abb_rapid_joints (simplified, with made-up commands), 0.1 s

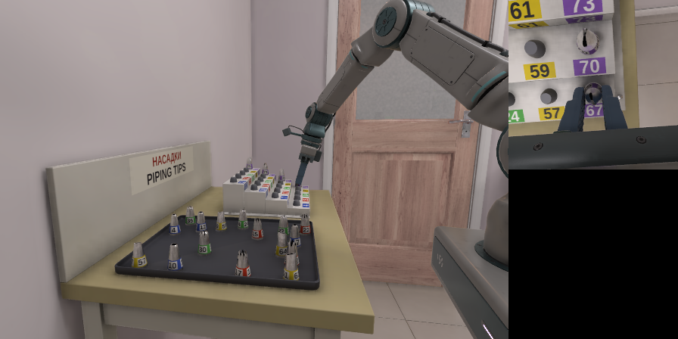R joints 54 44 4 83 15 46 -69, 488 -456 47, 26 4 -96, 14 -99 -1, 19. Torso joints 527. Camera 336 484 233, 31 -94 -16, -95 -31 -1
MoveAbsJ [53.9,44.4,3.7,82.6,15.2,46.4,-69.3], v10, fine, tool0;
g_MoveTo 18.9;
Set_torso [527.0];

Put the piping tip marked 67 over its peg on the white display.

MoveAbsJ [53.9,44.4,3.7,82.9,15.3,46.2,-69.4], v20, fine, tool0;
g_MoveTo 32.9;
